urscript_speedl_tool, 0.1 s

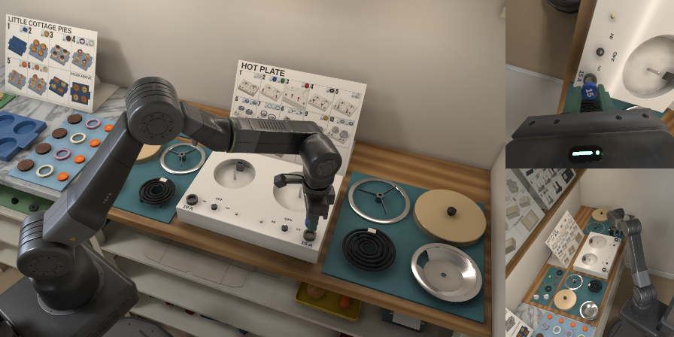R 143 879 690, 0 100 0, -4 0 100, 30. Base. Camera 1019, -1 71 71, 100 1 0

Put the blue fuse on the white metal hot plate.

speedl(in_tool([-0.002, 0.005, 0.021, 0.00, 0.00, 0.00]), a=5)
rq_move(207)
set_base([0.000, 0.000, 0.00])
